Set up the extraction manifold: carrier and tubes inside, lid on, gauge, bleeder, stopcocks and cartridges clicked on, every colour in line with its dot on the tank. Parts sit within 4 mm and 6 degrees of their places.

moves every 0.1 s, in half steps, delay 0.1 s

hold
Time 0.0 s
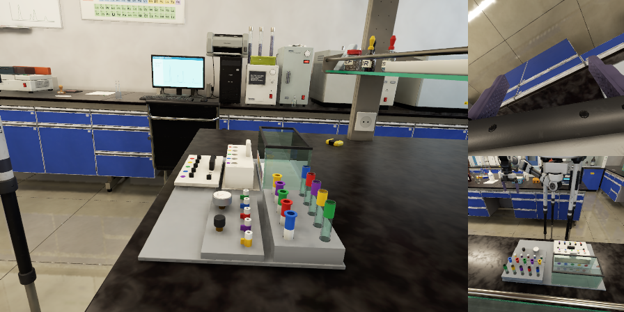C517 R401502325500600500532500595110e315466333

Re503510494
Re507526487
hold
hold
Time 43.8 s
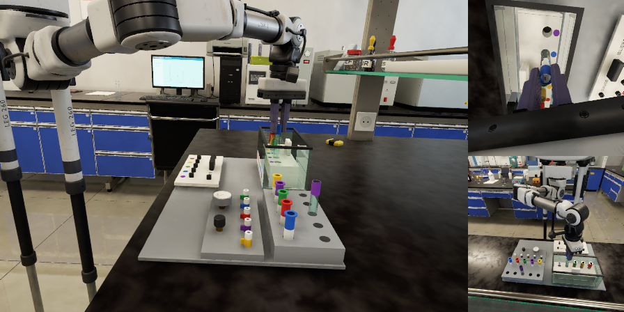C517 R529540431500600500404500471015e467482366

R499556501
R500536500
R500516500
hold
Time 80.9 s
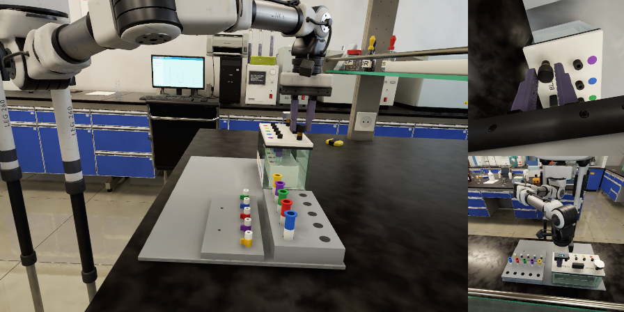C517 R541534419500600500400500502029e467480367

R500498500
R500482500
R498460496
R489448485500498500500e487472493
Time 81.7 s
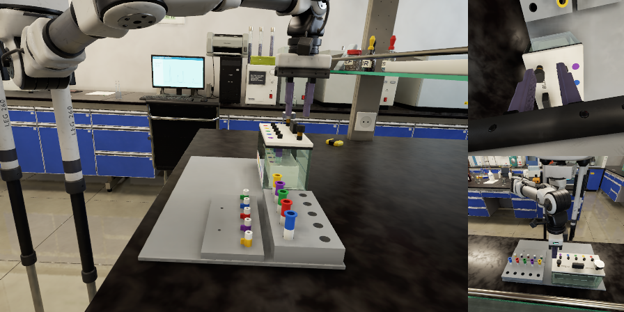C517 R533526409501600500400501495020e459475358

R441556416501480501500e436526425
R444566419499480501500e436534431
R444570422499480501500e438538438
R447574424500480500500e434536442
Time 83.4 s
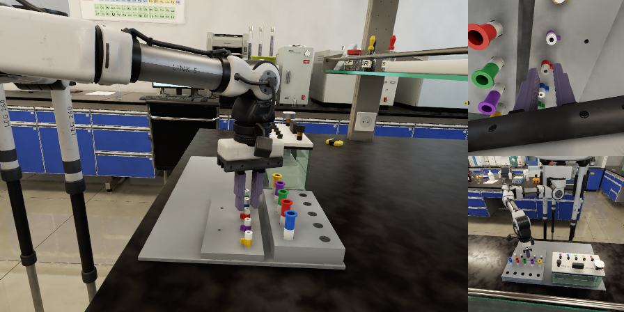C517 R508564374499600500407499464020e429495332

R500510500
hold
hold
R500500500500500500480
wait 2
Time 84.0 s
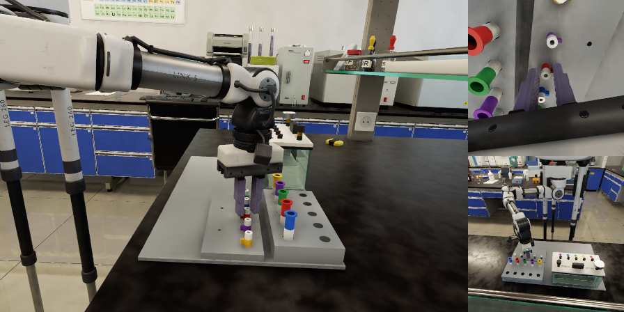C517 R508565374499600500407499464020e429496332

hold
hold
R500500500
R500496500
R500482500e497482500
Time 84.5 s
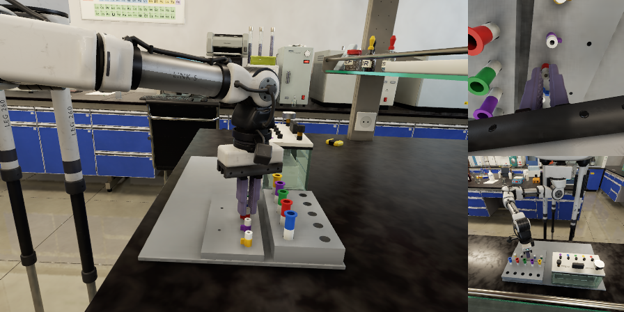C517 R508565374499600500407499464010e429496332

R501462501
R502436510
R505418521
R510412545e522454517
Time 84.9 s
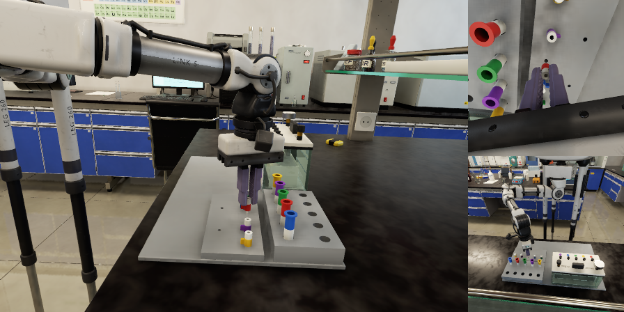C517 R508558374500600500407500464010e429492333

R517418564e538454527
R521430581e548460533
R521440590e554466539
R521450595e559468546
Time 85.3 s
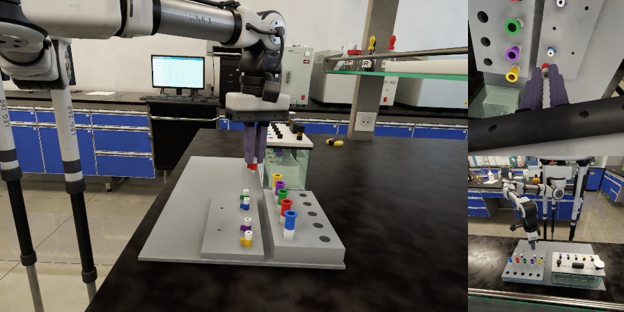C517 R511542386500600500407500464010e436483338

R524458598e560474550
R524466601e563480555
R526470602e563484558
R526474605e564486564
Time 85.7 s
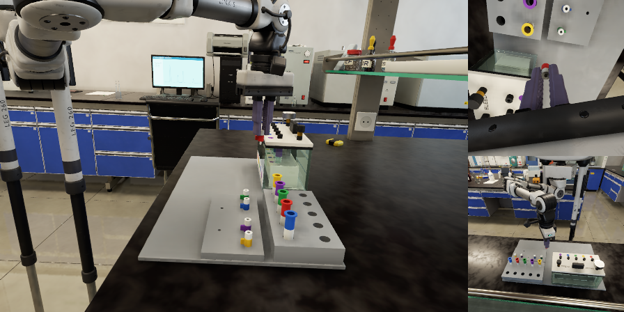C517 R517532408499600500407499464010e451477351

R526478605e563486571
R525484607e558490572
R525486607e556494575
R526490608e553496581
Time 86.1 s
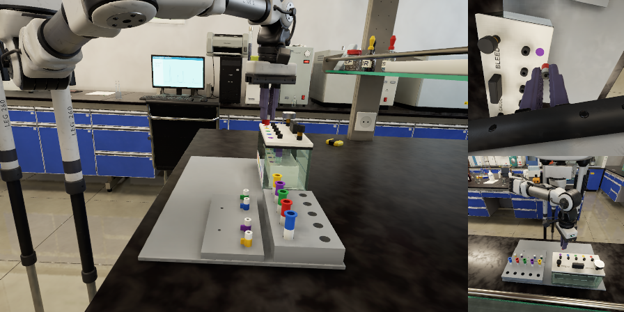C517 R522528430499600500407499464010e464474365

R527494606e550500584
R526500602e545502584
R523506594e539506579
R517514573e528510561
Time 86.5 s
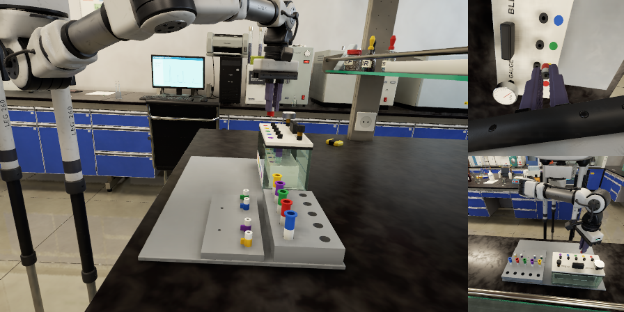C517 R528527451499600500407499464010e473475383

R512518549e517510540
R507512522
R502504507
hold
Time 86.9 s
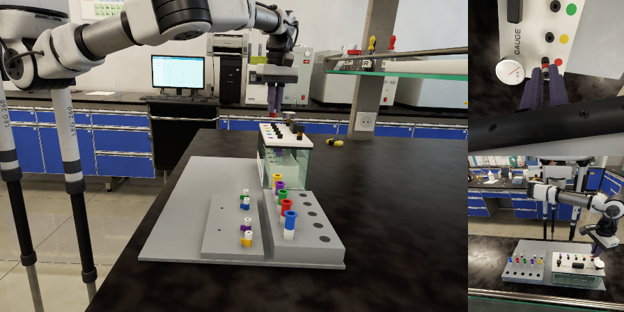C517 R530529460500600500407500464010e476476388

hold
hold
R500502500
R500508500
R500512500
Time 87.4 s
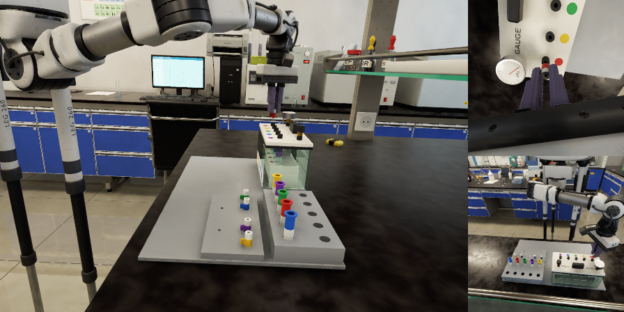C517 R530530460500600500407500464010e476476388

R500512500
R500512500
R500512500
R500514500
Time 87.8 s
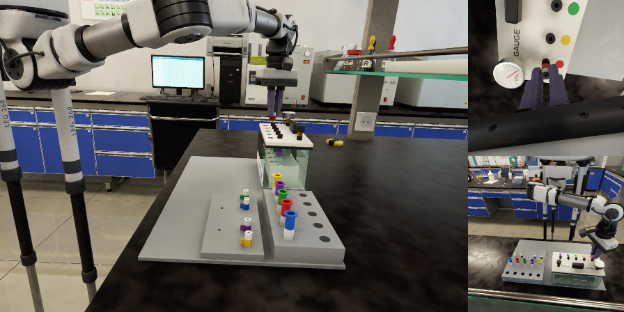C517 R530533460500600500407500464010e476478388

R500512500
R500514500
R500518500
R500524500
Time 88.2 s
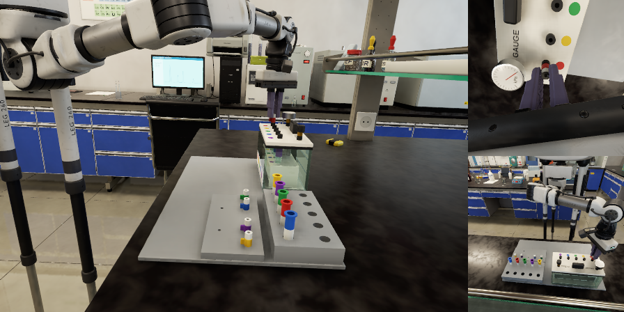C517 R530533460500600500407500464010e476478387

R500526500
R501502501500500500500
R500502500
hold
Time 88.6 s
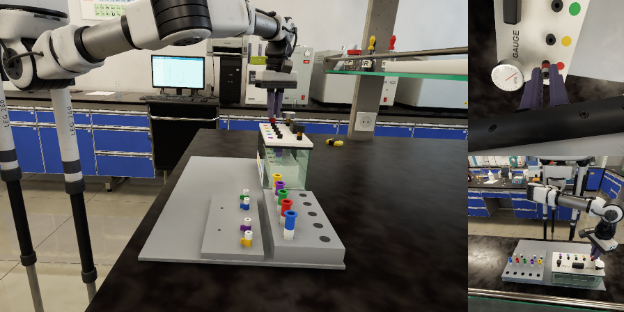C517 R530533460500600500407500464010e476479387

hold
hold
hold
R500500500499500501500
R500498500
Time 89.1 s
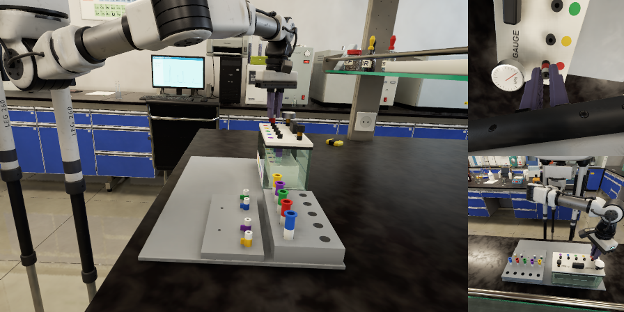C517 R530533460500600500407500464010e477479387

R500496500
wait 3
R500500500
R500502500500500500510
hold
hold
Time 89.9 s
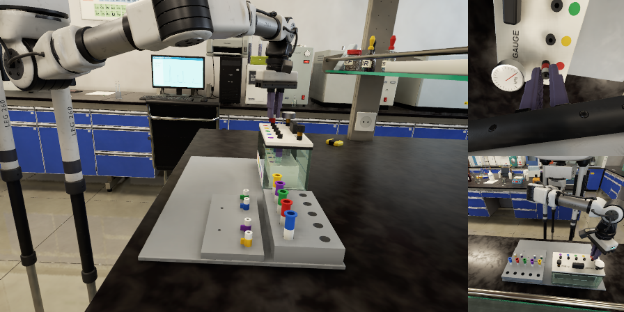C517 R530533460500600500407500464010e477479388

hold
hold
hold
R499498499
R500482497
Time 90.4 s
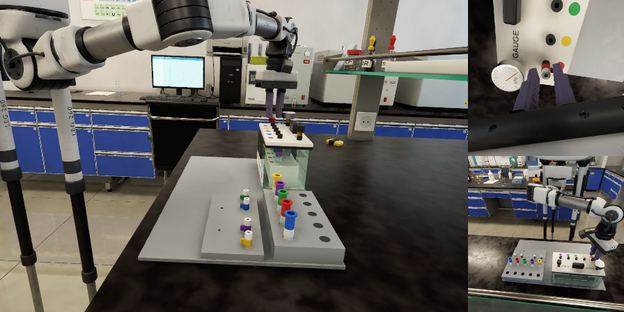C517 R530533460500600500407500464020e477479388

R498464490
R494454465e483474474
R487458434e471474446
R483474406e461482424
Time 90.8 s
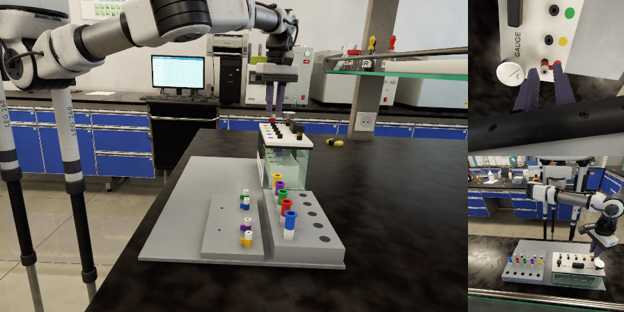C517 R529526455500600500407500464020e473475382

R478492393e455496413
R478508388e452502413
R478516388e448508415
R478520391e444514416
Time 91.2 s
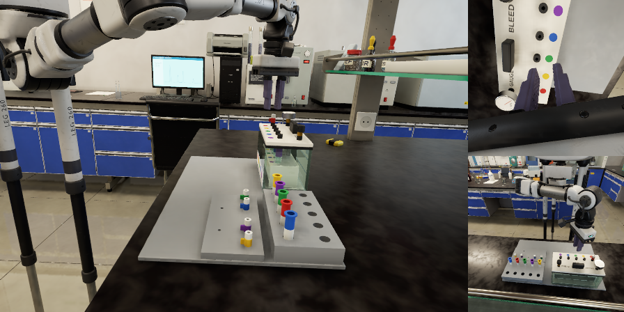C517 R525525434500600500407500464020e463474365

R478524391e443514423
R478528391e440514429
R478530391e439518433
R480534392e438522438
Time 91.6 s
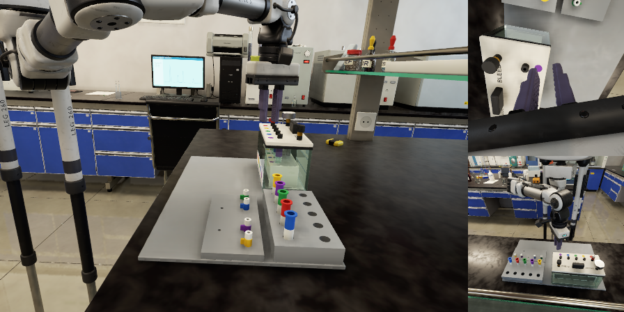C517 R520529414500600500407500464020e454477353

R480536392e438522443
R478538393e438524449
R480538395500500500500e437522453
R481542396e439526457
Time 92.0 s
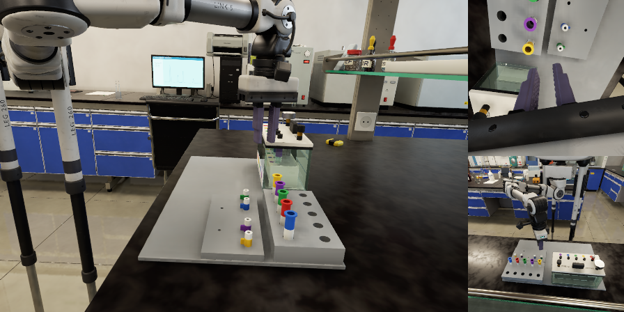C517 R515538390500600500407500464020e439483339

R481546396e440526462
R479550399e446532467
R480552400e448530471
R482556405e454530477
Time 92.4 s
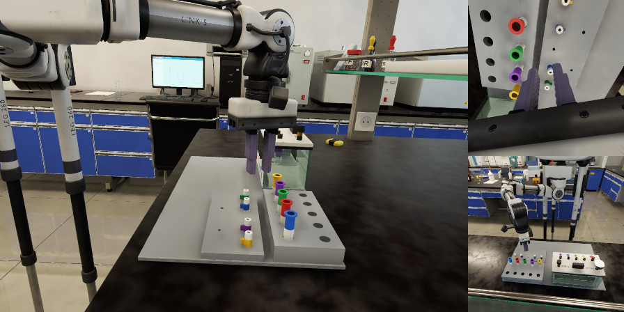C517 R511546371500600500407500464020e430487334

R483556414e462528482
R487552440
R493542466
R498526485
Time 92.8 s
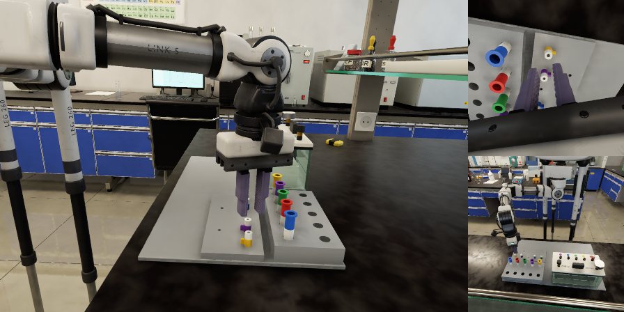C517 R507558354499600500407500464020e421494330

hold
hold
hold
R500514500
R499528501
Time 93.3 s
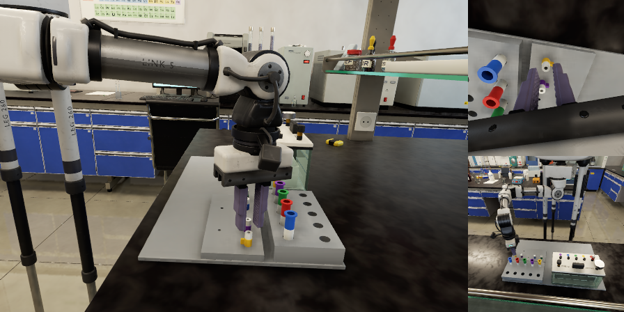C517 R507560353500600500407500464020e421495329

R499530501
R500518500
R500508500
hold
